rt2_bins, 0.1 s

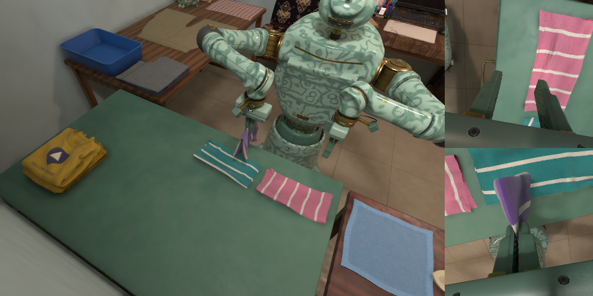R 539 -150 931, 1 0 -100, -6 -100 0, 3. L 482 124 911, 18 0 -98, 98 -12 18, 41. Base. Camera 1127 16 1541, -58 -27 -77, -45 89 3

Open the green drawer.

0 128 128 128 128 128 128 244 128 128 128 128 128 128 160 114 128 125
